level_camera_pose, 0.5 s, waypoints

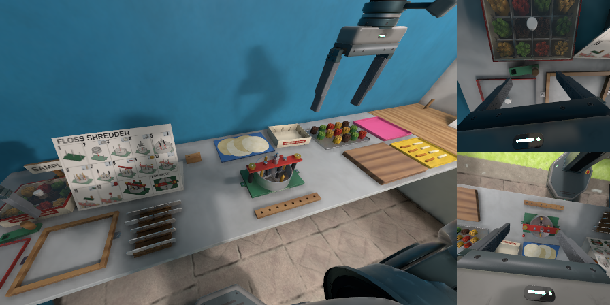R 302 180 408, 0 100 0, -96 0 -28, 128. L -726 509 227, 1 100 0, 91 -1 40, 120. Base. Camera 598, 0 66 75, 100 0 0
R575545352500600500404500472128 L318627307501600500591499540120 B500500500

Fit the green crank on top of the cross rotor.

L309627304500600500591500540120
